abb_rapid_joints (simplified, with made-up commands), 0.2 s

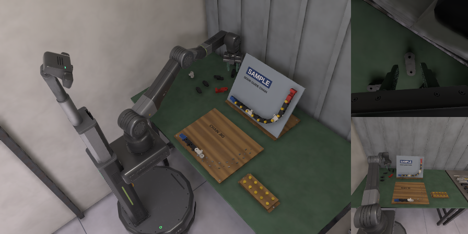R joints -10 76 20 0 84 -26, 820 62 44, 0 0 -100, 58 -81 0, 44. Torso joints 481. Base. Camera -204 -1047 1393, 29 59 -76, 80 -59 -15
MoveAbsJ [-9.6,75.6,20.4,-0.1,83.8,-26.0], v10, fine, tool0;
g_MoveTo 44.4;
Set_torso [481.3];
Set_base [0.0,0.0,0.0];

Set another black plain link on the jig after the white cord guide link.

MoveAbsJ [-9.6,75.4,20.8,-0.1,83.6,-26.0], v10, fine, tool0;
